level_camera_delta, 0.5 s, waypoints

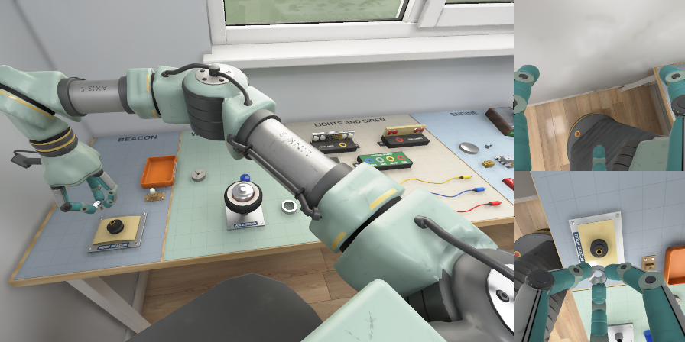R -338 404 326, 0 100 0, 52 0 86, 18, tips 0 -19 146, 13 8 146, -14 8 146. L -333 114 -275, -57 78 25, -32 -49 81, 142, tips 0 82 147, 71 -41 147, -71 -41 147. Base. Head -33 44. Camera 524, 0 69 72, 100 0 0

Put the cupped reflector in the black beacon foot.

R496549501500500500485t500506498i492496496m507497497 L501500501500500500500 B500500500
